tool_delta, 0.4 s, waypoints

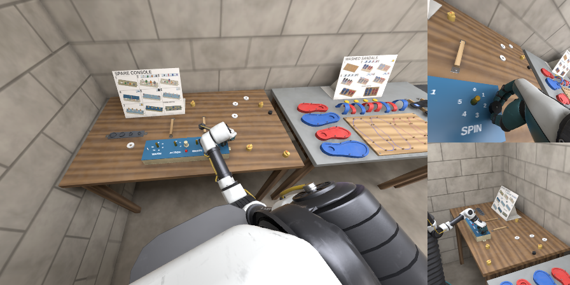R 58 634 491, -1 100 0, 42 1 91, 21, tips 14 28 124, 24 65 125, 6 63 125, -10 41 58, -22 40 52. Base. Head -25 52. Camera 704, 0 79 61, 100 0 0

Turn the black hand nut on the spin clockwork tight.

R502502500499499611486t505520494i499493498m500493497r500501499l500500500 B500500500 E505496
